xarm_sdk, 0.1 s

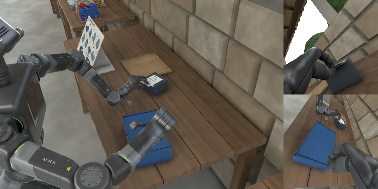R 535 -98 167, 0 0 -100, 11 99 0, 0, tips 15 42 124, 22 51 126, 4 50 125, -12 51 122, -28 87 109. L 566 424 82, 75 47 -47, -40 -25 -88, 0, tips 15 -40 123, 24 -53 125, 7 -53 125, -10 -40 58, -21 -40 53. Base. Camera 406 -831 973, 8 79 -61, 99 -15 -6
right.set_servo_cartesian([535.2, -97.7, 167.0, 180.0, -0.2, 173.8])
right.set_gripper_position(0)
right.move_thumb(14.7, 41.8, 124.0)
right.move_index(21.7, 51.5, 125.8)
right.move_middle(3.6, 49.5, 124.8)
right.move_ring(-12.4, 51.1, 121.7)
right.move_little(-28.0, 87.0, 109.1)
left.set_servo_cartesian([566.3, 424.1, 82.3, -117.9, 0.0, -58.1])
left.set_gripper_position(0)
left.move_thumb(15.4, -39.6, 123.5)
left.move_index(23.7, -52.6, 125.1)
left.move_middle(7.0, -52.7, 125.3)
left.move_ring(-9.5, -40.3, 58.0)
left.move_little(-21.2, -40.3, 52.9)
base.move(0.0, 0.0, 0.0)

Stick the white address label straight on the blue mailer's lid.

right.set_servo_cartesian([535.5, -97.5, 167.0, 180.0, -0.2, 173.7])
right.move_thumb(15.5, 44.4, 123.3)
right.move_index(21.5, 48.9, 124.8)
right.move_middle(3.6, 49.2, 124.7)
right.move_ring(-12.4, 50.6, 121.7)
left.set_servo_cartesian([560.4, 420.2, 96.7, -118.1, 0.0, -58.2])
left.move_thumb(16.1, -47.4, 120.7)
left.move_index(22.0, -47.1, 122.7)
left.move_middle(5.9, -46.9, 122.2)
left.move_ring(-9.7, -40.4, 57.9)
left.move_little(-21.1, -41.2, 51.2)
